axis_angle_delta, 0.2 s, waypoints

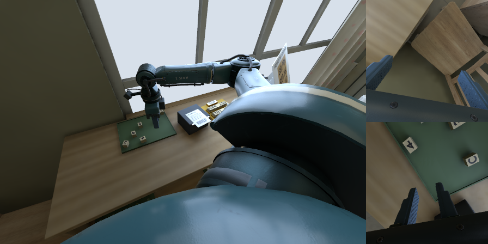R 434 -300 881, 0 0 -100, 75 -66 0, 30. L 549 172 1050, 0 0 -100, 0 100 0, 110. Base. Head -50 45. Camera 82 -62 1292, 46 -54 -71, -76 -65 0

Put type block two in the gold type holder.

right position: 3.1 5.4 -1.9; rotation: 0.09 -0.12 -0.99 3.5
left position: 0.0 0.0 0.0
base: 0.0 0.0 0.0
